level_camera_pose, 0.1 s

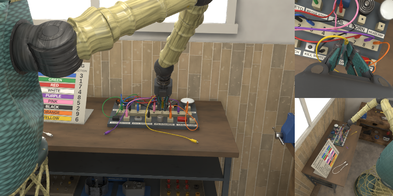R 83 678 1734, 2 92 39, 100 0 -5, 11. Base. Camera 775, 1 35 94, 100 -2 0
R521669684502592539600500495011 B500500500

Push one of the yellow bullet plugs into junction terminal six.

R521672689502592540600501494000
